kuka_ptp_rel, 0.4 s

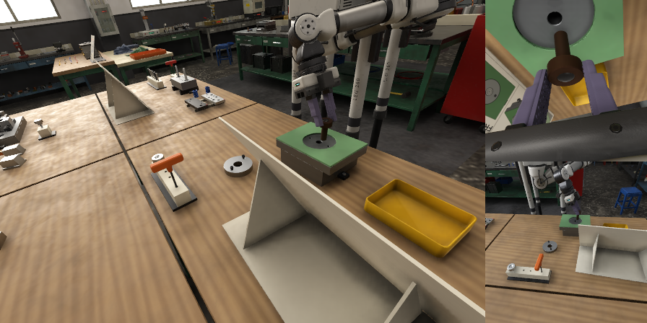R joints -105 108 79 136 -86 -93 -108, 529 267 150, 10 42 -90, -97 25 1, 35. Torso joints 627. Base. Camera 1045 574 429, -49 -66 -56, -75 65 -11

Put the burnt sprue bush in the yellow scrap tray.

PTP_REL {A1 -1.80, A2 -4.26, A3 1.98, A4 -18.71, A5 -3.93, A6 1.83, A7 27.51}
GRIP(0.4)
